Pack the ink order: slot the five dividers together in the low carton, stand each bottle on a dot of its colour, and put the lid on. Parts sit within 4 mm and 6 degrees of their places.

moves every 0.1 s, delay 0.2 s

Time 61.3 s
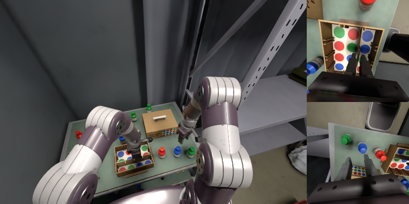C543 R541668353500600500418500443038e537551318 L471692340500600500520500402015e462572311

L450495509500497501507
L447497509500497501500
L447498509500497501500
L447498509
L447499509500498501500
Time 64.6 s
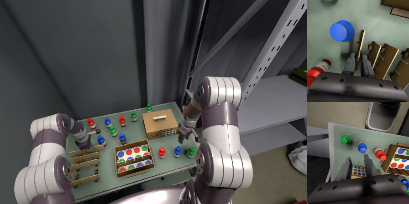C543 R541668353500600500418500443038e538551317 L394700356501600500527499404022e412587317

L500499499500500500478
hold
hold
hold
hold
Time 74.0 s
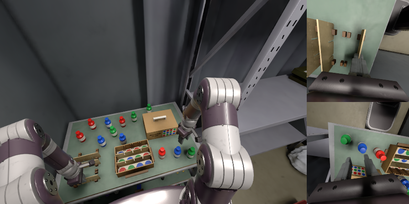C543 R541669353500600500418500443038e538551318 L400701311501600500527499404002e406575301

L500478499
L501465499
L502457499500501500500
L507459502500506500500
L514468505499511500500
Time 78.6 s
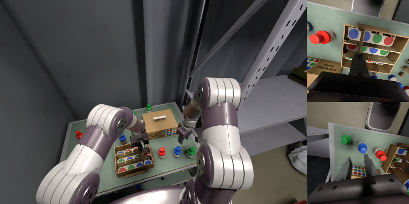C543 R541669353500600500418500443038e537551318 L477686348500600499403500474002e464570311

L499528498
L499522498
L499515498
L498507498
hold
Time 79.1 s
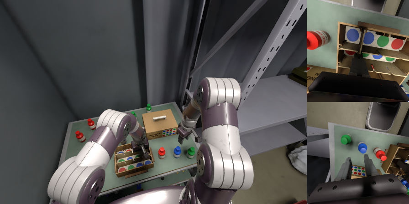C543 R540669353500600500418500443038e537551317 L477700348500600499403500474002e465580316

L498501499
hold
hold
hold
hold
hold
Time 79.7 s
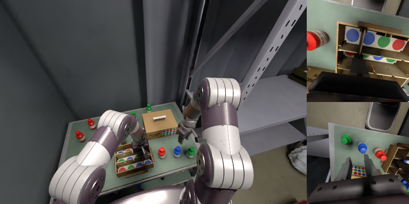C543 R540669353500600500418500443038e537551318 L477700348500600499403500474002e465582317

hold
L498500499500500501513
L498498499
L499490499500498500500
L499481499500496500500
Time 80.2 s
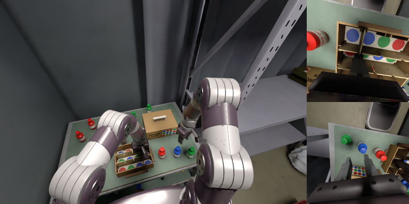C543 R540669353500600500418500443038e537551318 L477700348500600499403500474007e465582317

L497479498501495500500
L492482497501494500500
L480487495500489500500
L468491493499485500500
L462494492500482500500
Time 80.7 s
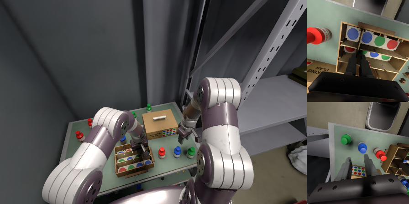C543 R541669353500600500418500443038e537551318 L475693348500600500406500467015e464575314

L461496492500481500507
L461497492500481500500
L462498491500482501500
L463498492500481501500
L463498492500481501500
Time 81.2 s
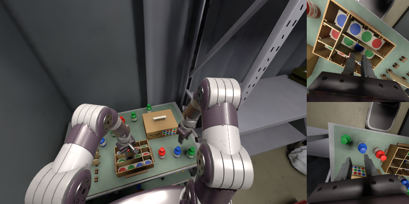C543 R541669353500600500418500443038e537551317 L456690344501600499421500438022e452570313

L463499492500481500500
L463500492500481500500
L464500492500481501500
L464499492500481501500
L465499493500482501500
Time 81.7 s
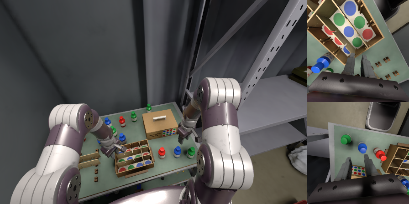C543 R541669353500600500418500443038e537551318 L437689340501600500448500415022e438568311

L464499493500482501500
L464499493500481501500
L464499492500481501500
L464500492500481500500
L464500492500481500500
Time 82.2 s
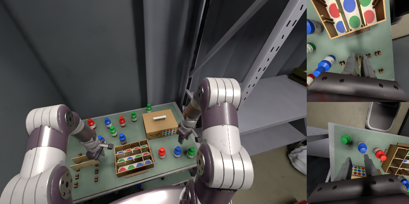C543 R541669353500600500418500443038e537551318 L418689337500600500481500402022e426568309

L464499492500481501500
L465499493500482501500
L471499494500486501500
L479499496500490501500
L489499497500495501500
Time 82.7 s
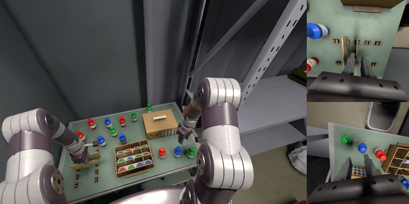C543 R541669353500600500418500443038e538551318 L399689333501600500516500401022e413569305

hold
hold
hold
hold
hold
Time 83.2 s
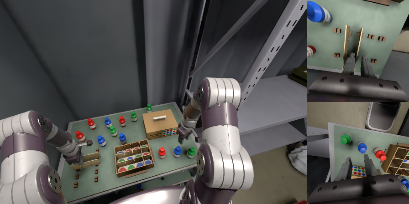C543 R541669353500600500418500443038e537551318 L393689332500600500525500403022e410570304

L501500500
hold
L501499499
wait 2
L501506500500499499500
L502514500
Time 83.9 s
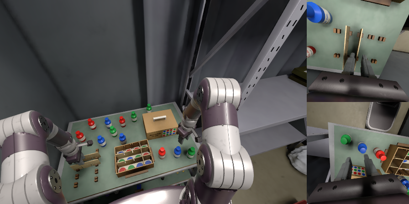C543 R541669353500600500418500443038e537551318 L393689332500600500525500403022e410570304

L502519500500499499500
L501521500
L500518500
L501514499
L501507499
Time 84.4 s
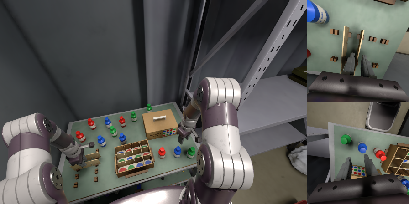C543 R541669353500600500418500443038e538551318 L394697332501600499526499404022e409576307

hold
hold
L500499499500500500478
hold
hold
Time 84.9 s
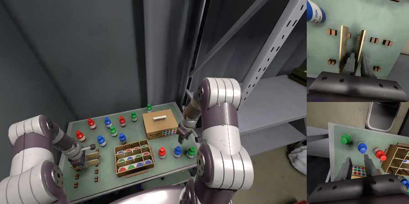C543 R541669353500600500418500443038e538551318 L394701332501600500526499404022e408580309

hold
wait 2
L500490499
L500479499
L501466499
L502457499500501500500
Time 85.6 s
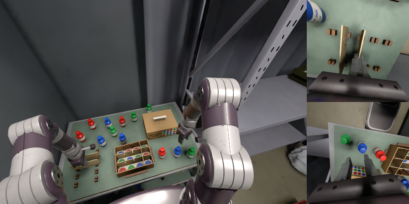C543 R541669353500600500418500443038e538551317 L394700332501600500526499404002e408578308

L507459500500506500500
L513467501500512500500
L520479503500516500500
L527487504499518500500
L531493504499518500500
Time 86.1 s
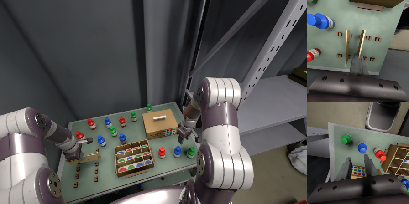C543 R541669353500600500418500443038e537551318 L397681333501600500518500402002e414563302

L531497504500518500500
L530498504501519499500
L530499504501519499500
L530500504500518500500
L530500504500518500500
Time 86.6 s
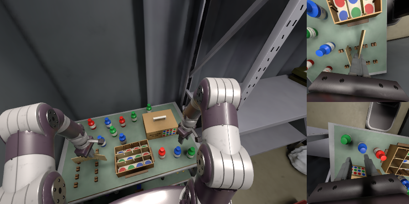C543 R541669353500600500418500443038e537551318 L412677335500600500483500401002e424559302

L529499504500518499500
L529499504500519499500
L529499504500519500500
L529499504500518500500
L530499504501518499500
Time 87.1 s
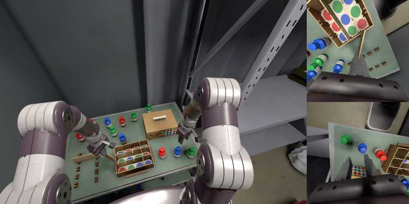C543 R541669353500600500418500443038e537551318 L428677338500600499450499413002e434559304

L530500504501518499500
L530500504500519500500
L529499504500519500500
L529499504500518499500
L530500504500518499500
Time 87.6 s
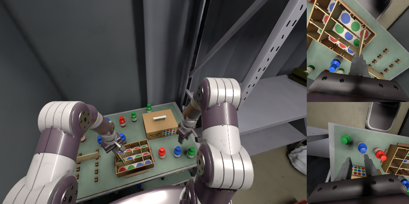C543 R541669353500600500418500443038e537551318 L444677341499600500424499435002e444560305

L530501504500518500500
L529503504501518500500
L523506502501515499500
L515508501500510499500
L506505500500505499500
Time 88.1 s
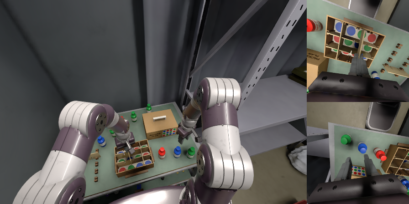C543 R541669353500600500418500443038e537551318 L460678343499600500406499465002e453562306

hold
L499499499
hold
hold
hold
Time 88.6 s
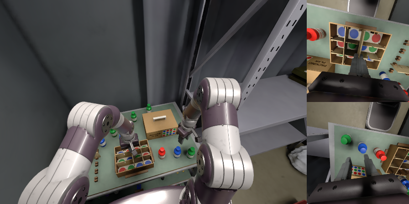C543 R541669353500600500418500443038e537551318 L464681344500600500403500474002e456564308

hold
L499499499
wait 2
L499502500
L500505500499500500500
L500509500
L500513499
L499520499
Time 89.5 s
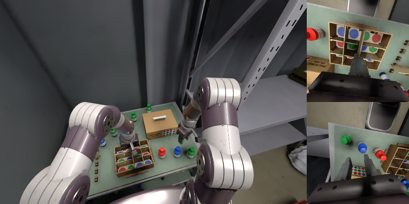C543 R541669353500600500418500443038e537551318 L464682344500600499403500474002e456565309

L499525499
L499528499
L499527499
L499521499
L499514498
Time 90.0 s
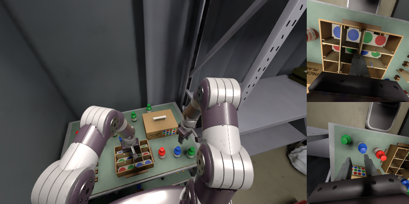C543 R541669353500600500418500443038e537551317 L464695344500600499403500474002e457574314

L499507498
hold
hold
L499500499501500500513
L499498499501499500500
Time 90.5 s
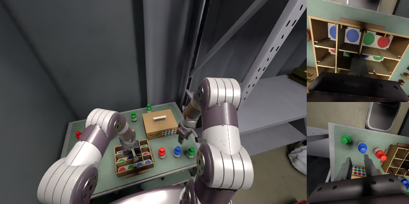C543 R541669353500600500418500443038e537551318 L464700344500600499403500474002e457579316

L499490499500497500500
L499482499500495500500
L497480499501494500500
L493482498500492500500
L483486498500488500500
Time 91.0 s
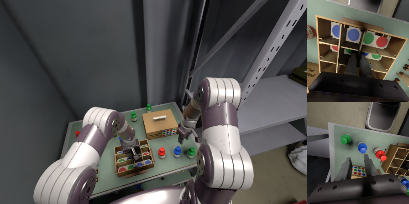C543 R541669353500600500418500443038e537551317 L464695344500600499405500469015e457576315

L473490499500484500500
L469494499500482500500
L468496498500481501507
L469497498500482501500
L469497499500482500500
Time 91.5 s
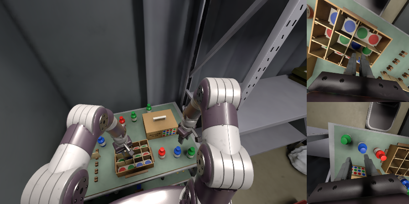C543 R541669353500600500418500443038e537551318 L452690344501600500417500445015e450570313

L469498499500482500500
L469499498500482501500
L469499498500482501500
L469499498500481500500
L469499499500481500500
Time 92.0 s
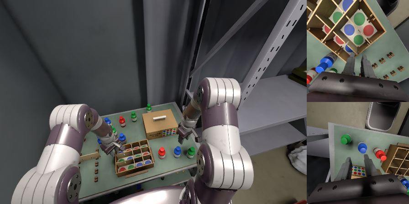C543 R541669353500600500418500443038e537551317 L436689344500600500440500420022e439569312

L469499499500482501500
L469499499500482501500
L469499498500482501500
L468499498501482501500
L467499499501482501500
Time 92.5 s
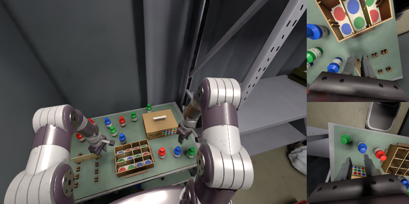C543 R541669353500600500418500443038e537551317 L419689344501600499472500404022e428570311

L468499499500482500500
L468499498500482500500
L467499498500482501500
L468499498500483501500
L473499498500485500500
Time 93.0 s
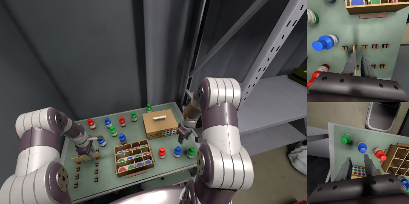C543 R541669353500600500418500443038e538551317 L402689343501600500506500400022e417572310

L480499499500489500500
L490499499500495501500
hold
hold
hold
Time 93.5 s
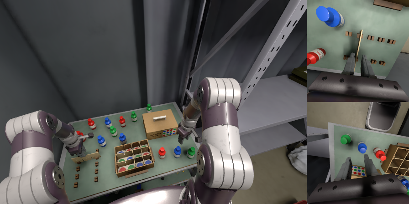C543 R541669353500600500418500443038e538551317 L391689343500600500525500403022e411574308

hold
hold
hold
L501499500
hold
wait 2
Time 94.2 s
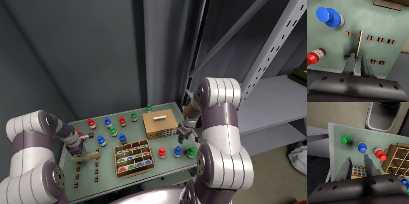C543 R541669353500600500418500443038e538551317 L391689343500600500525500403022e411574308

L500506499500499499500
L499514499
L499519499
L499521499500499500500
L500519499
L500514499
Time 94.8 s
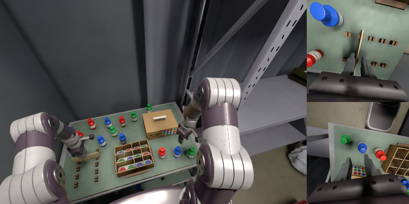C543 R541669353500600500418500443038e538551317 L391694343501600500526499403022e409578310

L501507499
hold
hold
L500499499500500500478
hold
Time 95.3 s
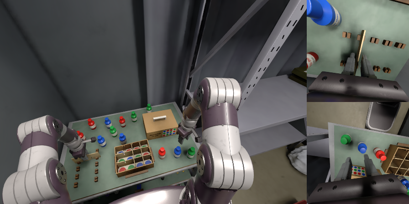C543 R541669353500600500418500443038e538551317 L391701343501600499527499404022e408584312

hold
hold
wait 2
L500489499
L500477499
L501463499500501500500
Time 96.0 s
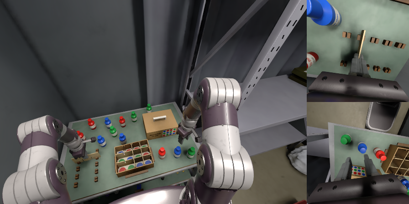C543 R541669353500600500418500443038e538551317 L391701343501600499527499404002e408584312

L502455499500503500500
L508459498500509500500
L516469498500515500500
L523480498500518500500
L527489498499519500500
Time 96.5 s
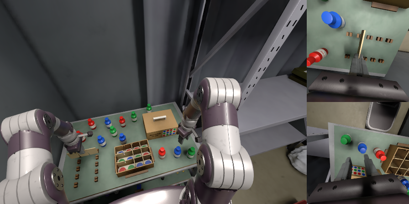C543 R541669353500600500418500443038e538551318 L392683343500600500521500402002e412569306

L529495498499520500500
L529497498500520499500
L529499498500520499500
L529499498500520500500
L528499498500519500500
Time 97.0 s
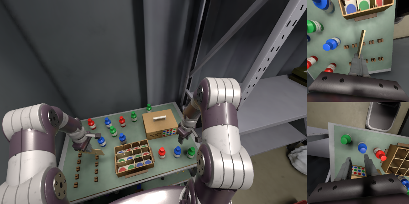C543 R541669353500600500418500443038e537551317 L406677342500600500485500401002e421563305

L528499498500519499500
L528500498500519499500
L528500497501519500500
L527499498501520500500
L527499498500520500500
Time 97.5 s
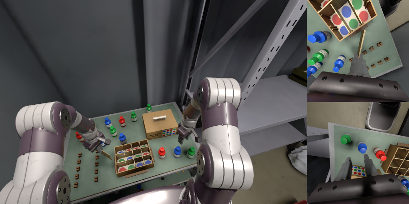C543 R541669353500600500418500443038e537551318 L421677342500600499450499413002e430561305

L527499498500519499500
L526499498500519499500
L526500498500520500500
L526500497500520500500
L527501497500519500500
